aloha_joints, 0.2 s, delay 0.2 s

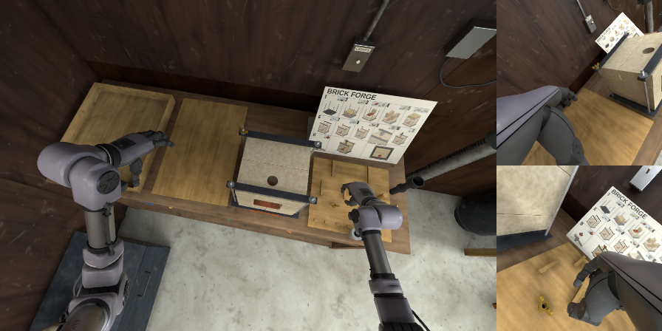R joints -10 21 88 24 -40 -5, 422 -401 65, 3 1 -100, 100 5 3, 15, tips 15 25 124, 22 68 125, 5 43 74, -11 40 66, -27 38 60. L joints 9 20 131 36 -101 -8, 450 270 361, 0 1 -100, -86 50 0, 96, tips 15 25 117, 27 -118 116, 5 -119 117, -17 -119 114, -42 -113 95. Torso joints 786. Base. Head 0 68. Camera 216 0 934, 37 0 -93, 0 -100 0
[0.155, 0.344, 2.293, 0.623, -1.754, -0.138, 1.00, 0.015, 0.025, 0.117, 0.027, -0.118, 0.116, 0.005, -0.119, 0.117, -0.017, -0.119, 0.114, -0.042, -0.113, 0.095, -0.166, 0.365, 1.543, 0.426, -0.702, -0.087, 0.16, 0.015, 0.025, 0.124, 0.022, 0.068, 0.125, 0.005, 0.043, 0.074, -0.011, 0.040, 0.066, -0.027, 0.038, 0.060, 0.786, 0.000, 0.000, 0.000, -0.001, 1.195]

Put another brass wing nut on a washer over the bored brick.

[0.152, 0.341, 2.296, 0.622, -1.752, -0.137, 1.00, 0.015, 0.025, 0.117, 0.028, -0.119, 0.116, 0.005, -0.120, 0.118, -0.017, -0.119, 0.114, -0.042, -0.114, 0.094, -0.167, 0.367, 1.544, 0.424, -0.702, -0.085, 0.16, 0.015, 0.025, 0.124, 0.022, 0.068, 0.125, 0.005, 0.044, 0.074, -0.011, 0.039, 0.066, -0.027, 0.038, 0.060, 0.786, 0.041, 0.080, -0.149, -0.002, 1.195]
